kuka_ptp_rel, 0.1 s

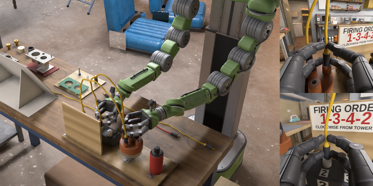R joints 1 19 31 47 77 -19 25, 838 -149 109, 97 25 1, 25 -97 -1, 2, tips 19 -9 147, 18 8 147, -18 13 145, -18 -12 145. L joints -12 31 22 47 50 -14 46, 853 -5 152, 94 -35 2, -35 -94 -4, 2, tips 18 8 146, 18 -10 147, -18 -12 145, -18 14 145. Torso joints 585. Base. Camera 1765 708 1192, -65 -46 -60, -59 81 1

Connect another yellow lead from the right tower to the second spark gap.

R: PTP_REL {A1 0.03, A2 -0.72, A3 0.72, A4 0.18, A5 -0.42, A6 -0.10, A7 0.49}
R: GRIP(22.9)
R: SET_thumb({thumb_x 0.0, thumb_y -2.1, thumb_z 0.4})
R: SET_index({index_x 0.0, index_y 1.9, index_z 0.4})
R: SET_middle({middle_x 0.0, middle_y 2.3, middle_z 0.4})
R: SET_ring({ring_x 0.0, ring_y -1.8, ring_z 0.3})
L: PTP_REL {A1 0.01, A2 -0.68, A3 0.71, A4 0.17, A5 -0.34, A6 -0.18, A7 0.56}
L: GRIP(23.9)
L: SET_thumb({thumb_x 0.1, thumb_y 1.9, thumb_z 0.3})
L: SET_index({index_x 0.0, index_y -1.9, index_z -0.5})
L: SET_middle({middle_x 0.0, middle_y -2.3, middle_z 0.2})
L: SET_ring({ring_x 0.0, ring_y 1.7, ring_z 0.3})
